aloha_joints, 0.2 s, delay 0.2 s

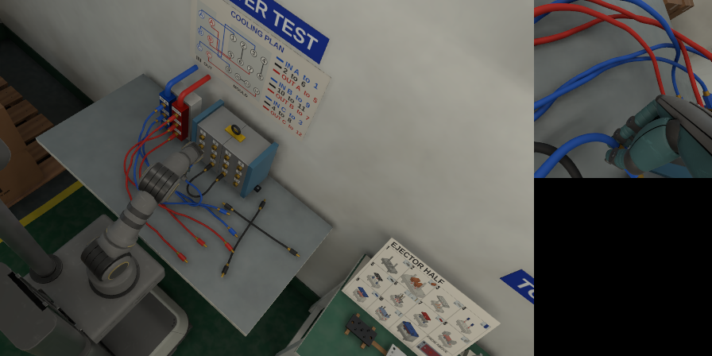R joints 4 42 21 96 15 30 -104, 518 148 68, 28 -23 -93, -8 96 -26, 3, tips 12 28 104, 18 40 105, 3 48 105. Torso joints 575. Base. Camera -76 -409 1392, 50 19 -84, 61 -77 19
[0.078, 0.738, 0.363, 1.668, 0.261, 0.530, -1.814, 0.04, 0.012, 0.028, 0.104, 0.018, 0.040, 0.105, 0.003, 0.048, 0.105, 0.575, 0.000, 0.000, 0.000]

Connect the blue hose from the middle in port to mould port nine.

[0.030, 0.824, 0.345, 1.548, 0.240, 0.558, -1.807, 0.00, 0.015, 0.051, 0.096, 0.016, 0.025, 0.098, 0.004, 0.040, 0.102, 0.575, 0.000, 0.000, 0.000]
